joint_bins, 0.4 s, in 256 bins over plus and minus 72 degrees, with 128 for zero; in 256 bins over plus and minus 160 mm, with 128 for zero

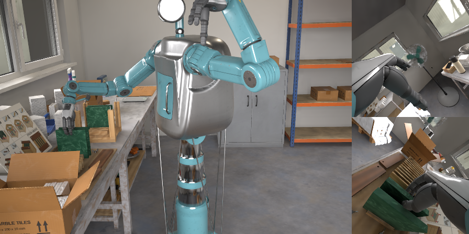R joints 42 34 -27 75 72 -76 -52, 528 -256 152, 0 0 -100, 44 90 0, 21, tips 15 29 125, 23 65 126, 6 66 125. L joints -46 77 128 127 65 -115 38, 215 564 631, 40 32 -86, -57 -64 -51, 96, tips 15 12 123, 21 -106 124, 4 -106 125. Torso joints 408. Base. Camera 630 1431 666, -35 -90 -27, -93 37 -3

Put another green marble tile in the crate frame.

128 128 128 128 128 128 128 0 131 151 119 126 116 124 127 117 123 128 128 128 128 128 128 128 255 128 128 128 128 128 128 128 128 128 128 128 128 128
